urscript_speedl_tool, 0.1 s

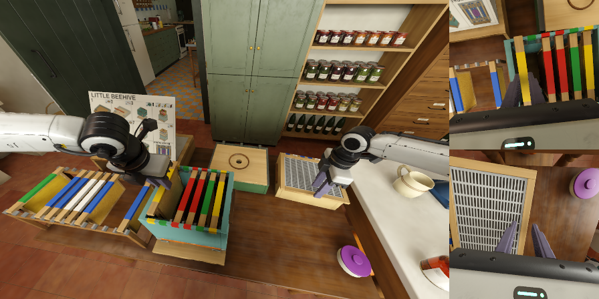R 360 519 311, 0 100 1, -26 1 -97, 38. L -194 411 265, 3 97 24, 99 0 -14, 20. Base. Camera 652, 0 70 72, 100 0 0

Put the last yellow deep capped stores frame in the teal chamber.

speedl(in_tool([0.000, 0.000, 0.000, 0.00, 0.00, 0.00]), a=5) # right
rq_move(179) # right
speedl(in_tool([-0.019, 0.002, 0.061, -0.04, 0.05, -0.02]), a=5) # left
rq_move(255) # left
set_base([0.000, 0.000, 0.00])
